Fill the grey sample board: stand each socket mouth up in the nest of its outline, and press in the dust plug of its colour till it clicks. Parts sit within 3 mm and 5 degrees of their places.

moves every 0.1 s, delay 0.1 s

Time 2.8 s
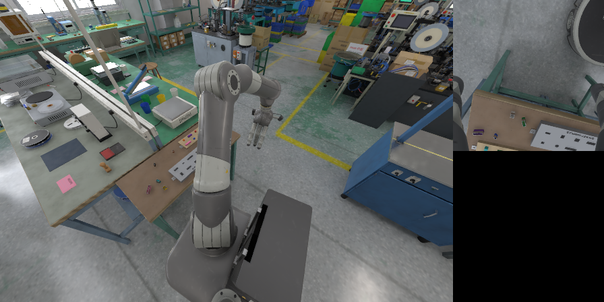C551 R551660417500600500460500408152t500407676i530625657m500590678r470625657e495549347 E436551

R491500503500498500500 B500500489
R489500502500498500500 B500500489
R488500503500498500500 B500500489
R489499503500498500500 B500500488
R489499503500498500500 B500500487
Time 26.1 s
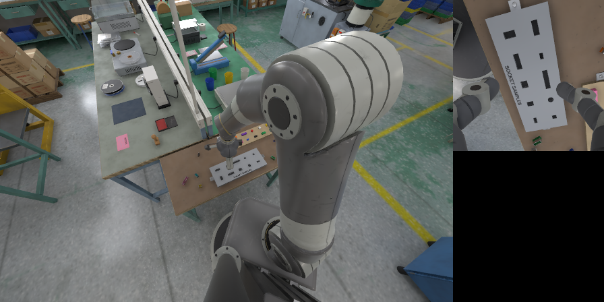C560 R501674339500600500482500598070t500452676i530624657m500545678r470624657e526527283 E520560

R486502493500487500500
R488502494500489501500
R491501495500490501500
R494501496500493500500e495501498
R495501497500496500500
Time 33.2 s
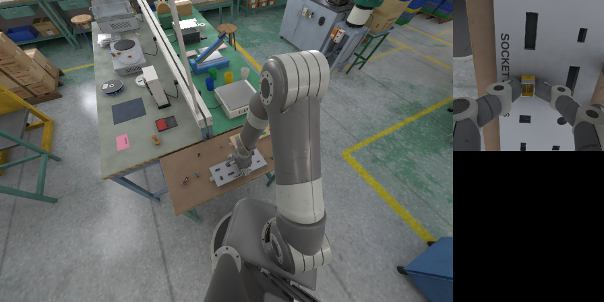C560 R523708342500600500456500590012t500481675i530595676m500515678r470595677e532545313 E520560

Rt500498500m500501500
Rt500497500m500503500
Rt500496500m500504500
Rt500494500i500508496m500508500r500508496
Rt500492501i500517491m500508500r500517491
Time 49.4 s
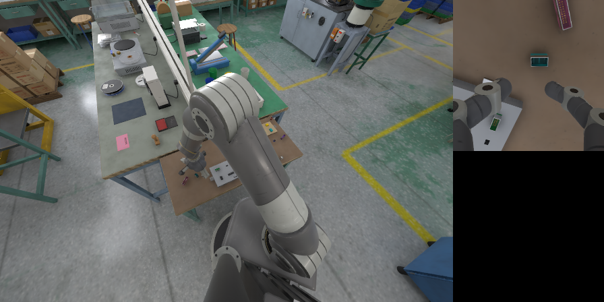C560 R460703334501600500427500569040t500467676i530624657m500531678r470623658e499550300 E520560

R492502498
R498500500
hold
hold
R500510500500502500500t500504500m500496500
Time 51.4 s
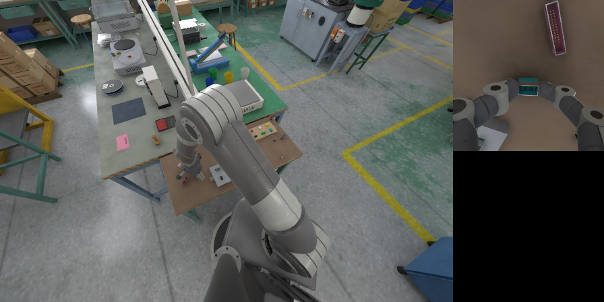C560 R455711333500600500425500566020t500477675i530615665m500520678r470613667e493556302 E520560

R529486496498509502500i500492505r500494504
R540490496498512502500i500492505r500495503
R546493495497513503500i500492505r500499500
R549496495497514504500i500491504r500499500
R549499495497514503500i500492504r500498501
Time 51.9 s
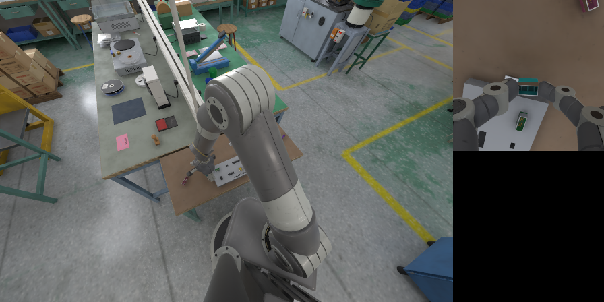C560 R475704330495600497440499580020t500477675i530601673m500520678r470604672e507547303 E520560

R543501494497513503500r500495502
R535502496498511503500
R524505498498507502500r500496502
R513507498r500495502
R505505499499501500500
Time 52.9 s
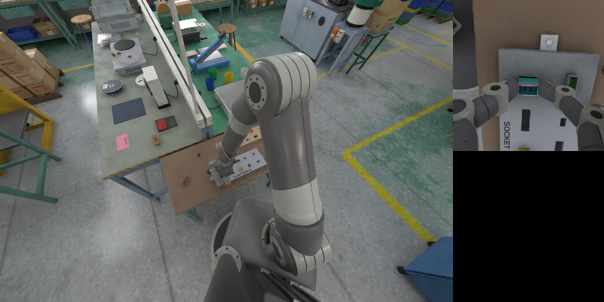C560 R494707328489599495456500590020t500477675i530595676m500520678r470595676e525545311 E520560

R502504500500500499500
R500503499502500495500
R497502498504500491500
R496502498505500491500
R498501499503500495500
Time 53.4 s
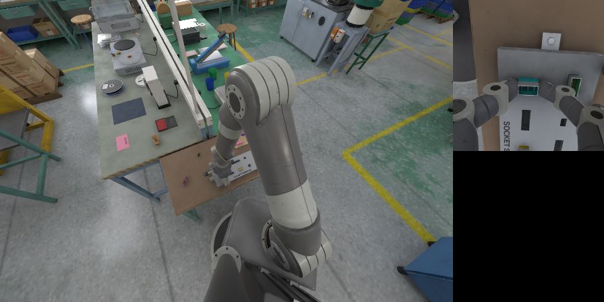C560 R494708328497600498456500590020t500477675i530595676m500520677r470595676e516545307 E520560

hold
hold
hold
Rt500505499m500493498
Rt500501500m500498500
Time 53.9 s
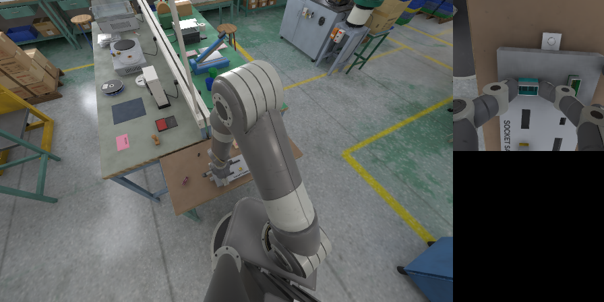C560 R494708328500600500456500590020t500477675i530595676m500520677r470595676e510545303 E520560

Rt500499500m500501500
Rt500497500m500502500
Rt500496500m500503500
Rt500495500m500504500
hold
Rt500496500m500503500
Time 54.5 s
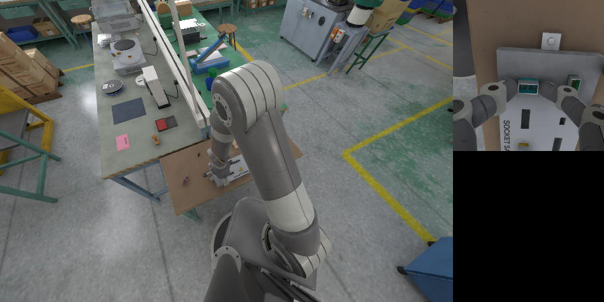C560 R493708328500600500456500590026t500474675i530595676m500523678r470595676e509545303 E520560

Rm500503500
hold
R499498500t500498501
R499490500e506493495
R494485500500497500500t500500501i500511494r500511494e506490491
R480486499500492500500t500501500i500519489r500517491e497493489
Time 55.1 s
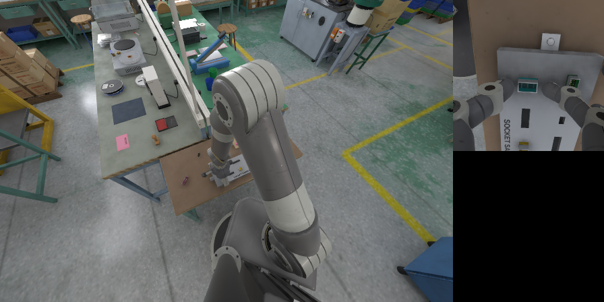C560 R493707328500600500456500590034t500470676i530595676m500527678r470595676e511544302 E520560

R465491498500486500500i500520488r500517490e488499490
R454495496500482499500i500518488r500515490e483504491
R450497496500481499500i500511492r500513491e481507493
R449497497500480500500i500507494r500510493e480509495
R449499496500480501500i500504496r500506495
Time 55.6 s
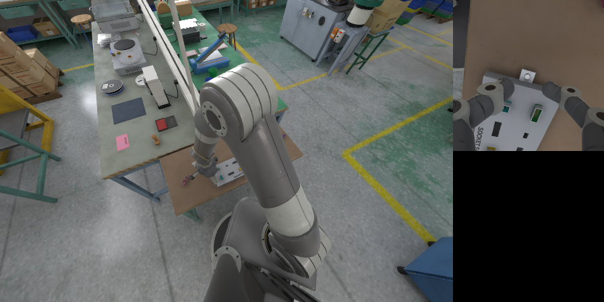C560 R474702326501600500434500575033t500470676i530620661m500527678r470618662e504543297 E520560

R448501496500480500500
R451502496500481500500r500502498
R456502497500483501500r500503497
R465503498500486501500
R477504499500491500500
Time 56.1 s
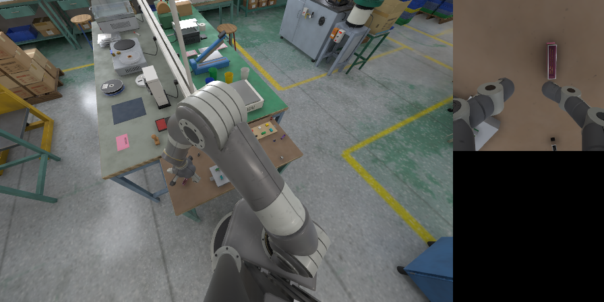C560 R447702324501600500411501546033t500470676i530624657m500527678r470622659e494551297 E520560

R485504499500495501500r500504496
R493502499500497501500
hold
hold
hold
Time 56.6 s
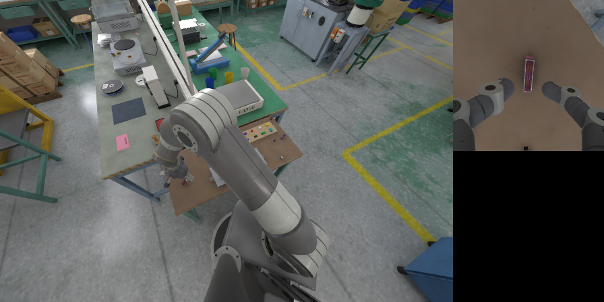C560 R439704324500600500407500536033t500470676i530624657m500527678r470622659e490555297 E520560

R500511500500501500500t500505500m500496500r500503498
R500521501500502500500
R499522501t500505500
R499515500t500505500m500496500
R500507500501500501500t500505500
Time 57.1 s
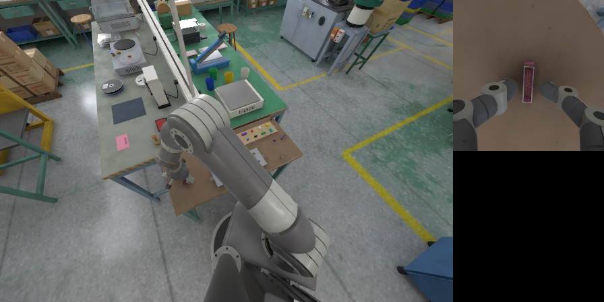C560 R439711324501600500408501538025t500475676i530624657m500523678r470624657e487559299 E520560

R501502500t500505500m500496500
Rt500505500m500496500
Rt500505500m500496500
Rt500505500m500496500
Rt500505500m500496500
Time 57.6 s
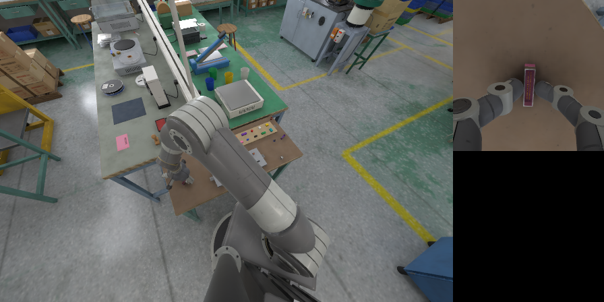C560 R439713324500600500408500538012t500482676i530624657m500517678r470625657e486560299 E520560

Rt500499500m500501500
Rt500502499i500499501m500496498r500499501
Rt500505498i500496504m500491497r500494506
Rt500507497i500493506m500489496r500493506
R500498500i500492506r500492506
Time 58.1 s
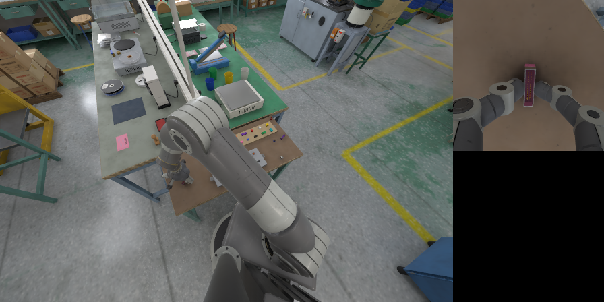C560 R439713324500600500408500538009t500484676i530622659m500516677r470622660e487560299 E520560

R501492500t500507497i500492506m500490496r500492506
R504485501500501500500i500492506r500492506
R515483505500504500500i500492505r500492505
R527485510499507500500i500492505r500492505
R538489515499510500500i500492505r500492505
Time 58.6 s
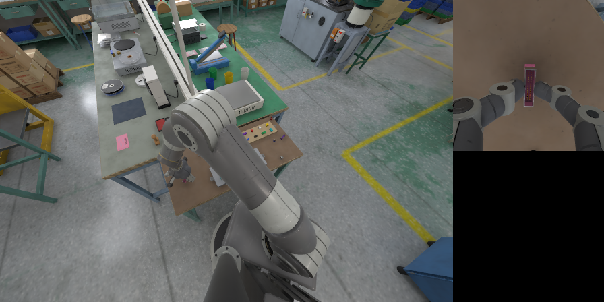C560 R443707326500600501409500542008t500484675i530609668m500516677r470608669e490556299 E520560

R544492518499512500500i500492505r500492505
R546494518499513500500i500492504r500492504
R547495518499513500500i500492504r500495502
R547496518499512500500
R546497519499513500500i500496502r500496501
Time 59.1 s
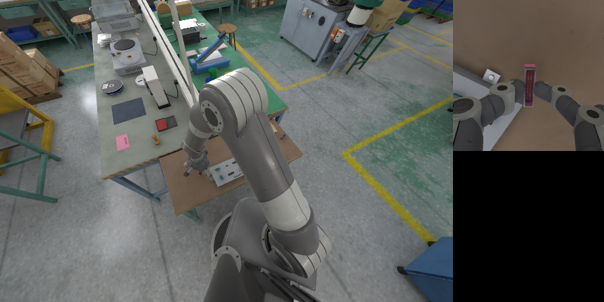C560 R468703335499600499421500561008t500484675i530597675m500516677r470598675e504548303 E520560

R546499519499513500500
R546500518499512500500
R547500518500512500500
R546500518500513501500
R546501518500513501500
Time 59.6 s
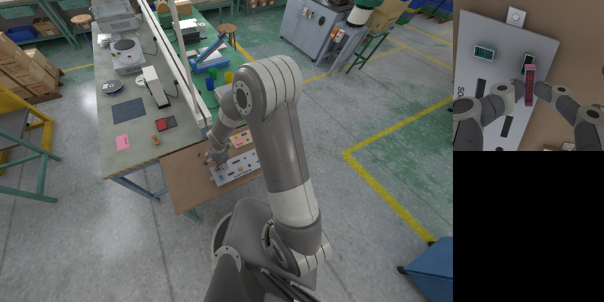C560 R493702346498600498438500579008t500484675i530595676m500516677r470594676e519545309 E520560

R546503517499512500500
R540504516499510500500
R532505513500509500500
R522508508500506500500
R512509504500503500500
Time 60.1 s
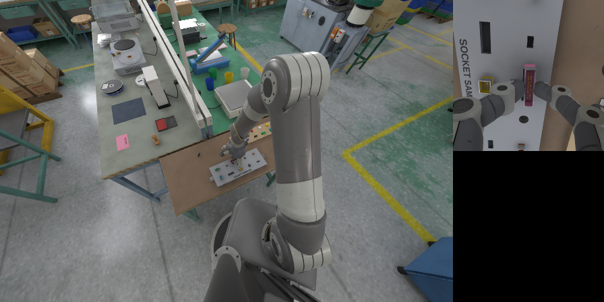C560 R514705354496600498456500590008t500484675i530595676m500516677r470594676e533546315 E520560

R505505502
hold
hold
hold
R499502499
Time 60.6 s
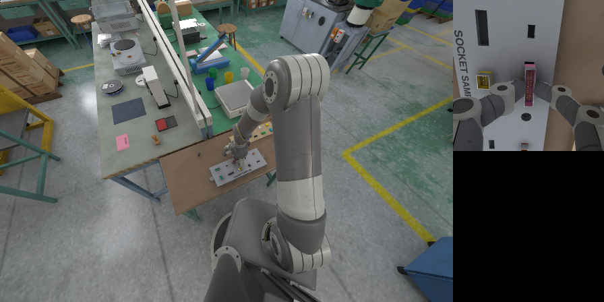C560 R517706355496600498457500590008t500484675i530595676m500516677r470594676e534548317 E520560

R499503499501501500500
R500504499
R502504500500500500500
R501503500500500498500
R499501500502500496500
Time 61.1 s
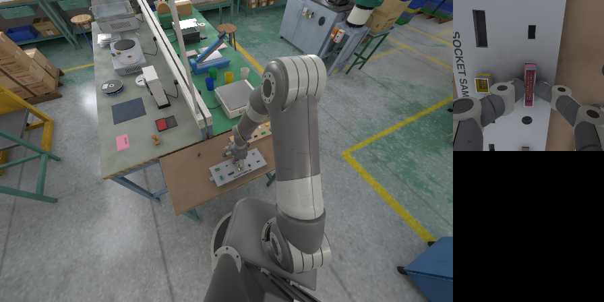C560 R517708354497600499458500591008t500485675i530595676m500516677r470594676e534549318 E520560

hold
hold
hold
Rt500505498m500492497
Rt500502499m500497499
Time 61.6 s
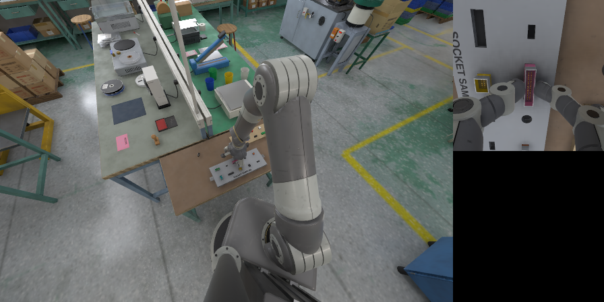C560 R516708354500600500458500591008t500485675i530595676m500516677r470594676e529549316 E520560

Rt500499500m500501500
Rt500498500m500502500
Rt500496500m500503500
Rt500495500m500504500
Rt500491501i500515492m500506500r500514493
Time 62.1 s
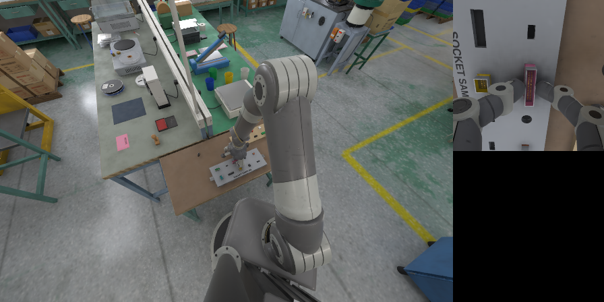C560 R516708355500600500457500591012t500483675i530595676m500518678r470594676e529549316 E520560

Rt500490501i500517491m500506500r500517491
Rt500491501i500519488r500521488
Rt500493501i500516489m500500501r500514491
R500499500t500495501i500512490r500512491
R499493500i500507494m500498500r500508493
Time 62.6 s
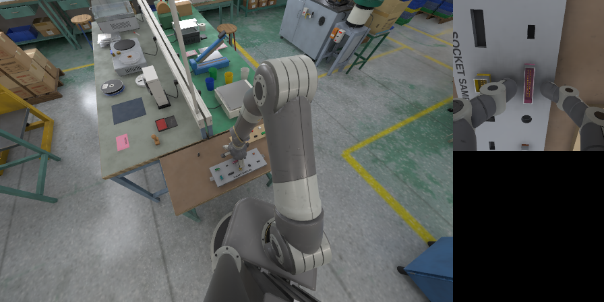C560 R516708355500600500458500591028t500473675i530620661m500524678r470617663e529549316 E520560

R496486500500498500500t500503499m500494498r500505496
R484485503500493500500t500510497i500500499m500487495r500496503
R471489507500488500500t500502500i500505496m500498500r500501499
R459493510500484500500t500504499i500504497m500496499r500498502
R453496511500482500500t500498502i500508493m500508503r500504497
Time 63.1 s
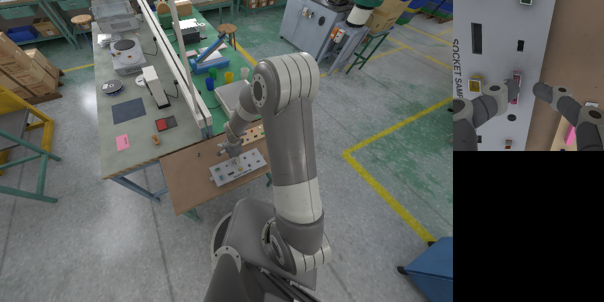C560 R507702357500600500446499584017t500476675i530619662m500517676r470622659e528546313 E520560

R451497511500481500500t500499501i500504496
R452498511500480500500r500502498
R452499511500480500500
R452500511500480500500
R451501511500480500500r500502498
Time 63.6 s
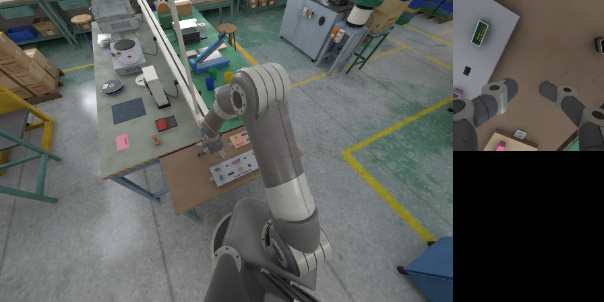C560 R483701362500600500421500561024t500475676i530624657m500523678r470623658e518552315 E520560

R453502511501481500500r500503497
R458503509501484501500
R465503508500486501500
R476504506500490500500
R485505504501494500500
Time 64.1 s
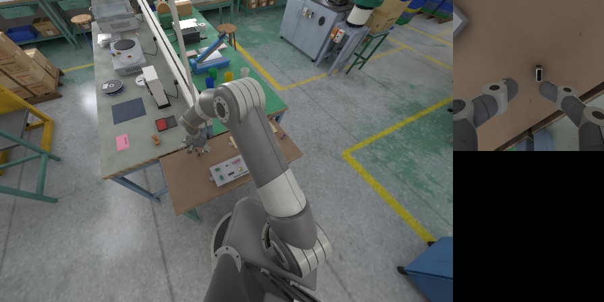C560 R458702368500600500404500529025t500475676i530624657m500523678r470622659e508562319 E520560

R493503502501497501500
R498501500
hold
hold
R501510500500499500500t500505500m500494500r500503498
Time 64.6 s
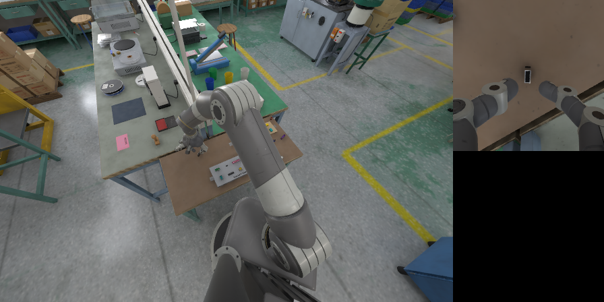C560 R455704369500600500403500526025t500475676i530624657m500523678r470622659e506565320 E520560

R501520500e493512504
R500521500500499500500m500494500
R500516500t500505500m500494500
R500508500t500505500m500494500
Rm500494499
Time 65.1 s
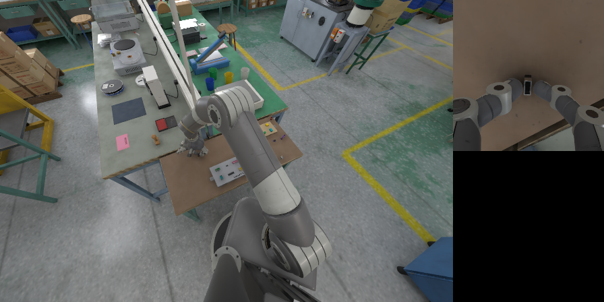C560 R455713369500600500403500524011t500481676i530624657m500515679r470624657e504571322 E520560

Rt500505500m500494499
Rt500501500m500497499
Rt500504498i500497503m500493497r500496503
Rt500506497i500493506m500488495r500493506
Rt500507497i500493506m500488495r500492506
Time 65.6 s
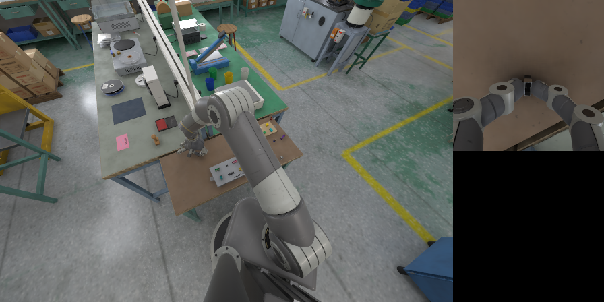C560 R455713369500600500403500524005t500484676i530623658m500512678r470622659e503571322 E520560

Rt500507497i500492506m500488495r500492506
R501499499i500492506r500492506
R502492499i500492506r500492505
R505485499500501500500i500492505m500488495r500492505
R517483498499505500500i500492505r500492505
